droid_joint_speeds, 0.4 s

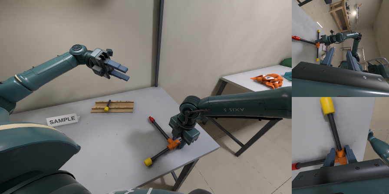R joints 108 5 -121 96 -71 60 -67, 400 22 13, -3 2 -100, -54 -84 0, 32. L joints 54 82 -39 101 159 -75 -4, 398 271 294, 7 -97 -24, -42 -25 87, 40. Torso joints 354. Base. Camera 108 39 448, 73 36 -58, 44 -90 0

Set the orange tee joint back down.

[0.02, 0.01, 0.02, 0.01, 0.02, 0.03, -0.01, 0.56, 0.00, 0.00, 0.00, 0.00, 0.00, 0.00, 0.00, 0.64, 0.000, 0.000, 0.000, 0.000]
